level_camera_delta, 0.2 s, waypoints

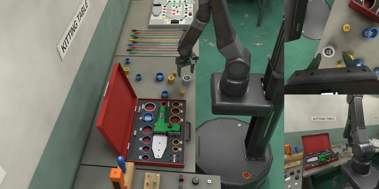R 152 1113 1216, -1 100 0, -94 -1 -35, 69. Base. Camera 1191, -7 72 69, 100 9 0

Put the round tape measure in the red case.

R508511510501500500500 B500500500
